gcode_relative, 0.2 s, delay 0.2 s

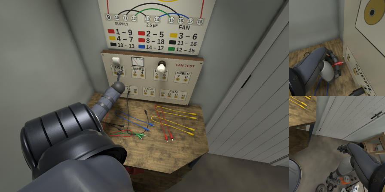R 360 -193 160, -14 -6 -99, 98 10 -14, 96, tips 15 -12 123, 21 106 124, 4 106 125, -13 107 122, -28 104 102. L 361 670 85, 44 20 -88, 63 -76 14, 2, tips 17 -34 106, 19 -57 108, 6 -45 64, -10 -43 57, -22 -42 52. Base. Head 49 46. Camera 103 61 728, 46 53 -72, 76 -65 0

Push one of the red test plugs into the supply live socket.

T2 G91 G1 X2.9 Y2.5 Z-0.2 A0.0 B0.0 C0.0 S0.4
T2 M100 (thumb) 0.0 -1.0 0.0
T2 M100 (middle) 0.0 0.1 -1.0
